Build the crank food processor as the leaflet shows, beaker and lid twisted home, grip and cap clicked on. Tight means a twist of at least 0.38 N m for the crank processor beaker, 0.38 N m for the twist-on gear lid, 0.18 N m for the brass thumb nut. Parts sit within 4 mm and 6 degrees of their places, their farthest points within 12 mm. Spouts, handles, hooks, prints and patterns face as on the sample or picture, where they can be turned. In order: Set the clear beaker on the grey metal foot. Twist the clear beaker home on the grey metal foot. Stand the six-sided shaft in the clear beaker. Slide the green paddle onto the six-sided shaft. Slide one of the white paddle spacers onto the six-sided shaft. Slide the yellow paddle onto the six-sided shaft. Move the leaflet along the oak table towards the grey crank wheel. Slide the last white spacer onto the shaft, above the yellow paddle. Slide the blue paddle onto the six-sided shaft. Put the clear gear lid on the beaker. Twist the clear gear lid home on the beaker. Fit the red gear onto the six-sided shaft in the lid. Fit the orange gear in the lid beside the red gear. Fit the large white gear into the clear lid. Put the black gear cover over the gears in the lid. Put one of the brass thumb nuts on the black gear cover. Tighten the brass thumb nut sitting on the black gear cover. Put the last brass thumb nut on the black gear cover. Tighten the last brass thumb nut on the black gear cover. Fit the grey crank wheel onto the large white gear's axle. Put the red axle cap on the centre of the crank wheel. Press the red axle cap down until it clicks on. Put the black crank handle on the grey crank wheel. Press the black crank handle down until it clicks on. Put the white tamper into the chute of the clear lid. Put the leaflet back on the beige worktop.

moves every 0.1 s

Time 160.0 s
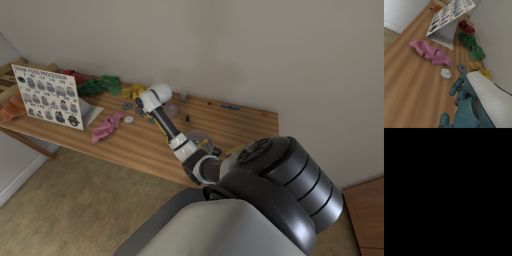C553 R444642369494600493418499558022t517521606i517573608m506544574r490540566l479539560e508624298 E457553

R538506515498518502500
R538506515498518502500
R539506515499519502500
R539505514499519501500
R539505514498519501500
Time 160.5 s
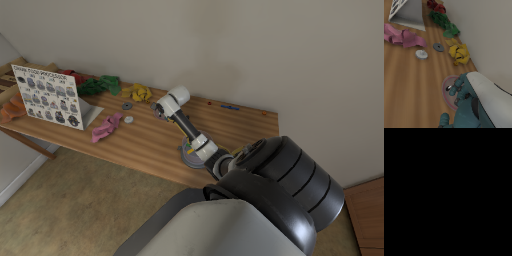C553 R463646377488599493442499582022t517521606i517573608m506544574r490540566l479539560e527626300 E457553

R539505515498519502500
R538506514499518503500
R539506514500519502500
R539506514500519502500
R538506515499519502500
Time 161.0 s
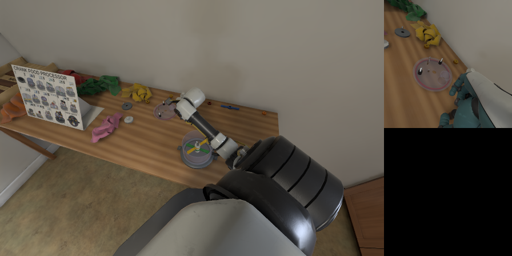C553 R483649386481598496472499596022t517521606i517573608m506544574r490540566l479539560e546623302 E457553

R538506515499519502500
R538506515500519503500
R539506514500519503500
R539506514500518502500
R538505515500519502500
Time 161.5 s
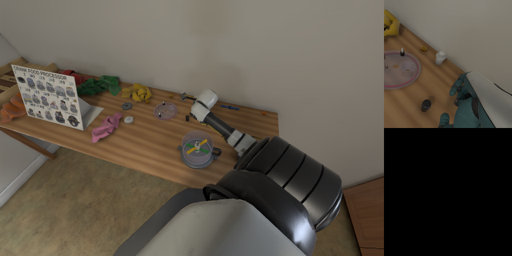C553 R503653394476597502505500600022t517521606i517573608m506544574r490540566l479539560e562617304 E457553

R538506515501519502500
R538506514501519503500
R538506514501519502500
R537506514501519502500
R537506514501519502500
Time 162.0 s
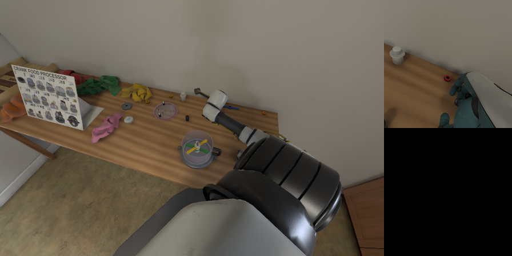C553 R523657402474596511539500592022t517521606i517573608m506544574r490540566l479539560e570610305 E457553

R538506514501518502500
R538505515502518502500
R537506514502519502500
R537506514502519502500
R537506514502519502500
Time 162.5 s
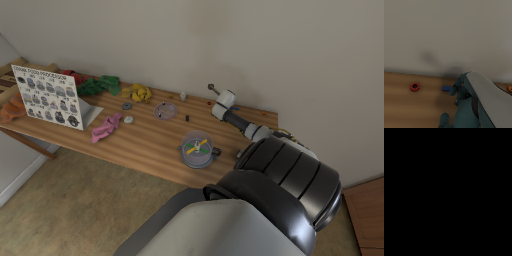C553 R543661411475594522567500575022t517521606i517573608m506544574r490540566l479539560e572607307 E457553

R537505515502519501500
R536505514502519501500
R532505512502517501500
R525504509502513501500
R514501505501507500500
